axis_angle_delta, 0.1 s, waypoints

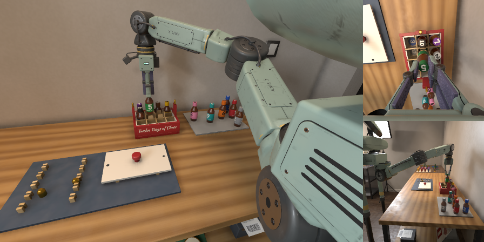R 798 177 177, 0 0 -100, 100 -9 0, 20. Base. Camera 131 222 418, 83 -24 -50, -26 -97 3

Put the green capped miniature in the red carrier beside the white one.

position: 0.0 -0.1 -1.8; rotation: -0.24 0.14 -0.96 0.7; gripper: 1.0
base: 0.0 0.0 0.0
